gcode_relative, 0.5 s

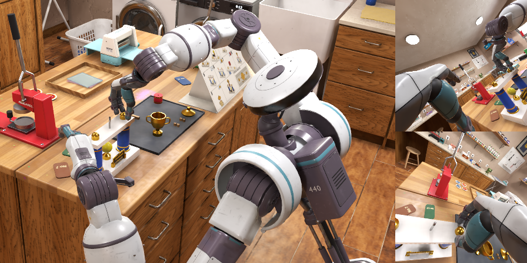R 691 80 183, 0 -1 -100, 97 -25 0, 31, tips 21 33 152, 34 84 154, 8 85 154. L 564 430 223, 69 -31 -66, -59 28 -76, 119, tips 21 14 152, 30 -130 154, 6 -130 154. Base. Camera -403 1302 1081, 47 -73 -51, -81 -58 8

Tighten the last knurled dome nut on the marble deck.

T1 G91 G1 X-0.4 Y-2.6 Z-0.9 A0.0 B0.4 C51.2 S31.2
T1 M100 (index) 0.2 -1.6 0.5
T1 M100 (middle) 0.0 -1.8 0.0
